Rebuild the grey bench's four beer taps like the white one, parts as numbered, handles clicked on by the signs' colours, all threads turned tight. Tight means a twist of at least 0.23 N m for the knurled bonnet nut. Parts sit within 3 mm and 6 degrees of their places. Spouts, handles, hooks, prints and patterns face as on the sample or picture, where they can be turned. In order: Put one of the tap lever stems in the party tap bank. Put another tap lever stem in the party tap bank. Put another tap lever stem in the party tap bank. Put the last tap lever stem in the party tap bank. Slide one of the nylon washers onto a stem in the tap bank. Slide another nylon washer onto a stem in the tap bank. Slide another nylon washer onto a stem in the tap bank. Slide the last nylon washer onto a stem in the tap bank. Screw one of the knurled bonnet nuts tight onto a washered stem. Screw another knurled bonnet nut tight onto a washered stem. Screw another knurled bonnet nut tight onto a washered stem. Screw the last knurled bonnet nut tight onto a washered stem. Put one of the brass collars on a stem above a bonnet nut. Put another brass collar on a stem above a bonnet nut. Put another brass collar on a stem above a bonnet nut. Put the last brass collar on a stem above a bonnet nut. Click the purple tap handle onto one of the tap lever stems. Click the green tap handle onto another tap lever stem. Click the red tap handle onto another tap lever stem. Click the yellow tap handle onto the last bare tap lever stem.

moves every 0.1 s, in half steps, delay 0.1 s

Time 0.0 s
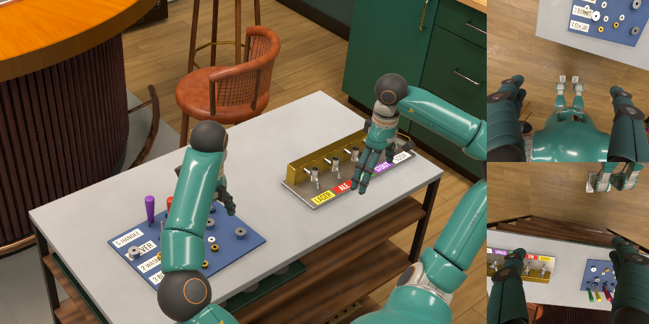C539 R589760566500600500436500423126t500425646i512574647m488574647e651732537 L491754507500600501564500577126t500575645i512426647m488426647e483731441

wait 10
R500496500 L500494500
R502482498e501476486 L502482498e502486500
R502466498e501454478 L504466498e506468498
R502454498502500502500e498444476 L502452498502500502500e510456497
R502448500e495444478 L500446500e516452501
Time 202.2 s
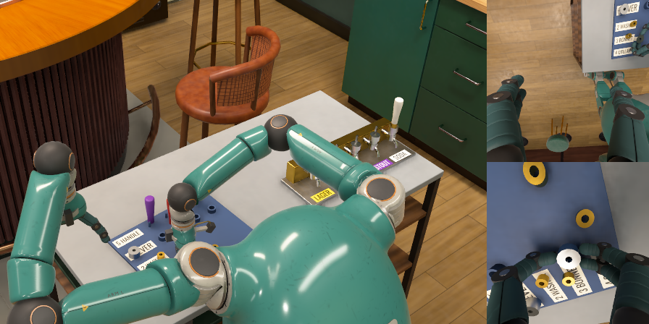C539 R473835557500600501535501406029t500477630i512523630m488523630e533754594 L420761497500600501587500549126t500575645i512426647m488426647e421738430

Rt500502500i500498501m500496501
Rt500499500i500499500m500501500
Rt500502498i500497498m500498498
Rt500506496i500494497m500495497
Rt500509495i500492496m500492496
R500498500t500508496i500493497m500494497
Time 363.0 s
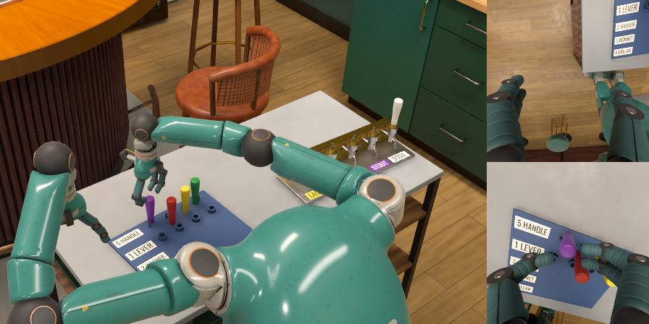C539 R447814598500600501542499591036t500473629i512526631m488526631e520754579 L420761497500600501587500549126t500575645i512426647m488426647e421738430

R500530500t500506500i500496500m500496500
R500522500i500495500m500495500
R500512500i500495500m500495500
Rt500503500i500495500m500495500
Ri500495500m500495500
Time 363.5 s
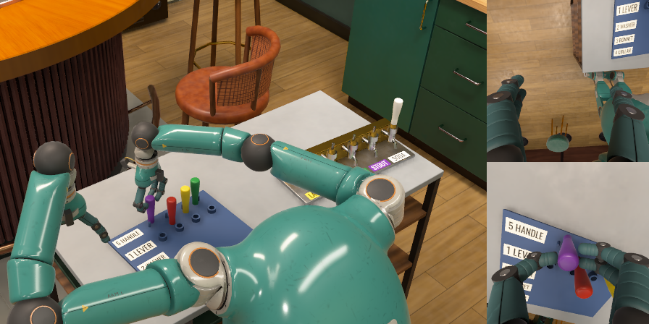C539 R447819598501600502542498591025t500479629i512521631m488521631e519758579 L420761497500600501587500549126t500575645i512426647m488426647e421738430

Rt500502500i500495500m500495500
Rt500503500i500495500m500495500
Rt500498500i500495500m500500499
Rt500501499i500498499m500498499
Rt500507496i500495497m500494497
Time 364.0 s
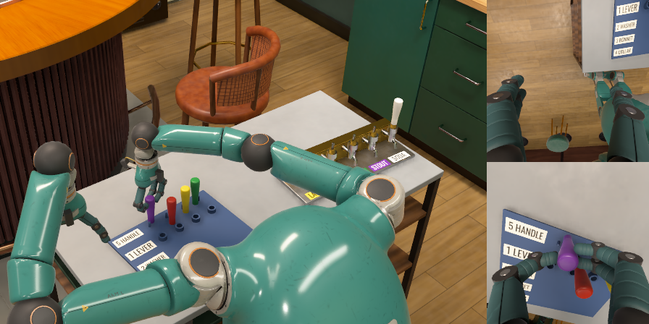C539 R447819598501600502542498591021t500478630i512516631m488517631e519758579 L420761497500600501587500549126t500575645i512426647m488426647e421738430

Rt500510495i500495496m500493497
R500498500
R500488500t500509496i500493496m500492496
R500474500
R500454500i500492496m500491496
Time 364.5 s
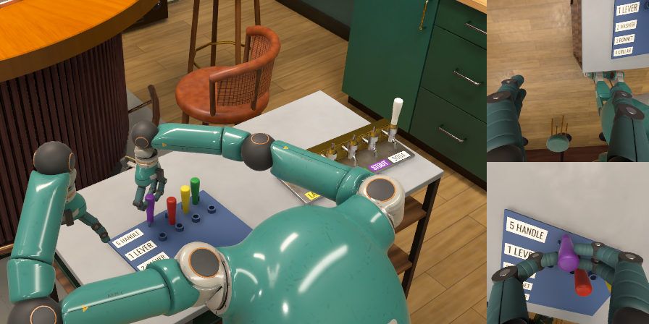C539 R447817598501600502542498591019t500481629i512516631m488517630e520757579 L420761497500600501587500549126t500575645i512426647m488426647e421738430

R502434500t500509496
R510412505
R525400512500498500500t500510496m500490496
R552412525i500491496
R578434537498498500500m500490495
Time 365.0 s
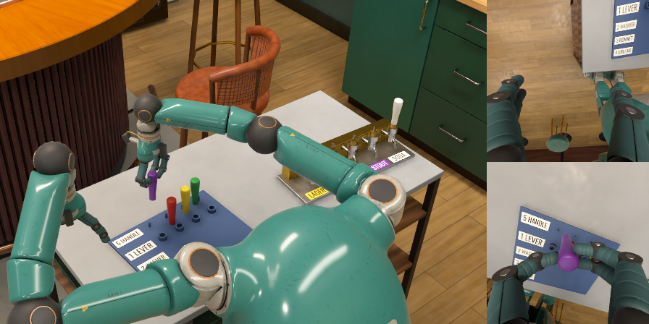C539 R453794601500600502541498591019t500481629i512516631m488517631e526744586 L420761496500600501587499549126t500575645i512426647m488426647e421738430

R597456548498498498500t500511495i500490495m500489494
R605472551498496498500t500512494i500489494m500488494
R608484553
R610490553500496500500
R610492553
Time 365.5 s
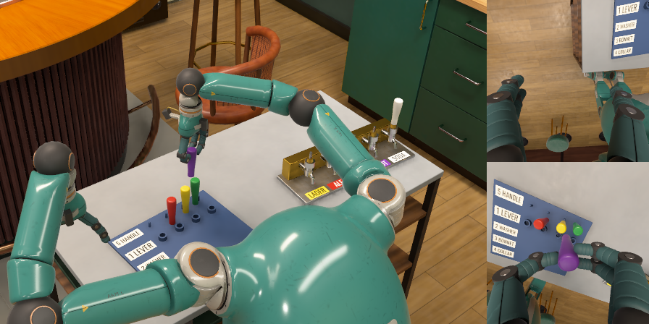C539 R482787614500600501539499592018t500481629i512516631m488517631e555740606 L420761497500600501587499549126t500575645i512426647m488426647e421738430

R610494553500496498500
R610494553498496498500
R610492553498496498500
R610492553500496498500e597496510
R608492553500496500500e596492502
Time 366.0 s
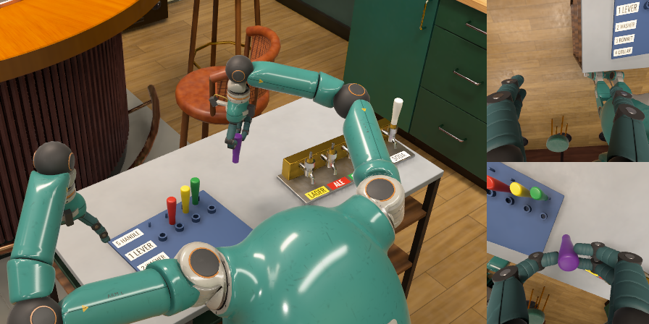C539 R512785629501600501535499594018t500481629i512516631m488517631e583740613 L420761497500600501587499549126t500575645i512426647m488426647e421738430

R608492553500496500500
R608494553
R610494553500496498500
R610492553
R610492553500496500500
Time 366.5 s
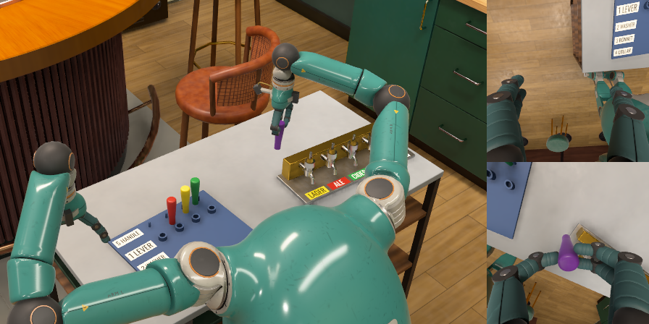C539 R539783642501600501532499595018t500481629i512516631m488517631e603740611 L420761497500600501587499549126t500575645i512426647m488426647e421738430

R610492555500496500500
R610492555500496498500
R608494553500496498500
R608492553500496500500e541494479
R610492553500496500500e533492482
